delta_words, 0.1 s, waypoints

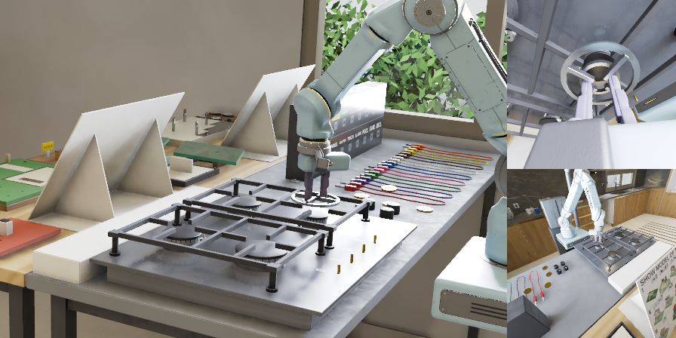R 145 462 1730, 0 100 1, 95 0 33, 23. Base. Camera 585, 1 23 97, 100 -5 0

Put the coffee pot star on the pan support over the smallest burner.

R right 1 down 11 away 1 close 22 B500500500
